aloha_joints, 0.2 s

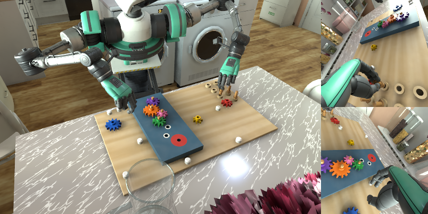R joints 92 59 -65 117 83 -69 12, 522 -127 904, 0 0 -100, 71 71 0, 27, tips 15 26 124, 24 68 125, 6 68 125, -10 40 66, -21 39 60. L joints 52 113 -45 125 126 -43 -40, 421 343 849, 0 0 -100, -71 70 0, 2, tips 15 -39 124, 24 -54 125, 6 -57 125, -10 -41 61, -21 -40 56. Torso joints 136. Base. Camera 1172 -166 1447, -74 20 -65, 27 96 0
[0.902, 1.980, -0.787, 2.183, 2.192, -0.744, -0.696, 0.02, 0.015, -0.039, 0.124, 0.024, -0.054, 0.125, 0.006, -0.057, 0.125, -0.010, -0.041, 0.061, -0.021, -0.040, 0.056, 1.614, 1.038, -1.129, 2.044, 1.451, -1.199, 0.202, 0.29, 0.015, 0.026, 0.124, 0.024, 0.068, 0.125, 0.006, 0.068, 0.125, -0.010, 0.040, 0.066, -0.021, 0.039, 0.060, 0.136, 0.000, 0.000, 0.000]

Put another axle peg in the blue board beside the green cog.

[0.881, 1.966, -0.702, 2.194, 2.158, -0.770, -0.595, 0.00, 0.016, -0.051, 0.119, 0.022, -0.048, 0.123, 0.006, -0.050, 0.122, -0.010, -0.041, 0.059, -0.021, -0.040, 0.054, 1.614, 1.037, -1.130, 2.042, 1.451, -1.198, 0.201, 0.29, 0.015, 0.026, 0.124, 0.024, 0.068, 0.125, 0.006, 0.068, 0.125, -0.010, 0.040, 0.066, -0.022, 0.039, 0.059, 0.136, 0.000, 0.000, 0.000]
